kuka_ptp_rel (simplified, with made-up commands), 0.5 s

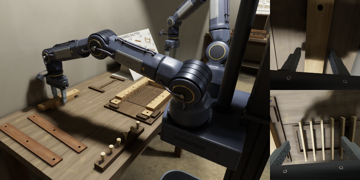R joints 1 15 -26 111 -16 48 -16, 373 -379 964, 0 0 -100, 0 -100 0, 110. L joints 0 76 -16 30 -5 73 87, 688 240 849, -1 0 -100, 100 -2 -1, 60. Torso joints 540. Base. Camera -97 773 1338, 48 -76 -44, -84 -55 2

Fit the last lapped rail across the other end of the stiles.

L: PTP_REL {A1 0.10, A2 0.66, A3 -0.01, A4 -0.71, A5 0.01, A6 0.14, A7 0.10}
L: GRIP(26.7)
